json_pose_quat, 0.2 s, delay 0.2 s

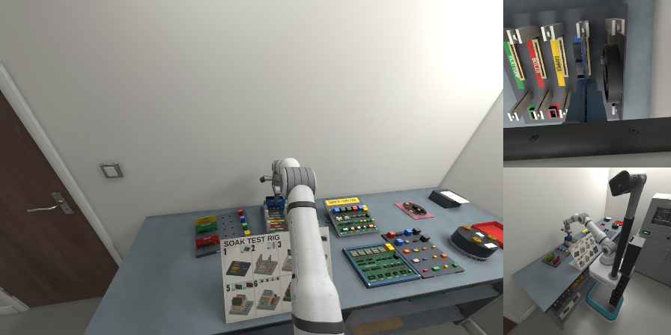R 744 -121 140, 0 1 -100, 100 -9 0, 0. Base. Camera 14 136 791, 86 -13 -49, -15 -99 0
{"arm": {"position": [0.744, -0.121, 0.140], "rotation": [0.004, -0.739, -0.673, 0.000], "gripper": 0.000}, "base": [0.000, 0.000, 0.000]}

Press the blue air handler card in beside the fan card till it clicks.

{"arm": {"position": [0.743, -0.121, 0.117]}}
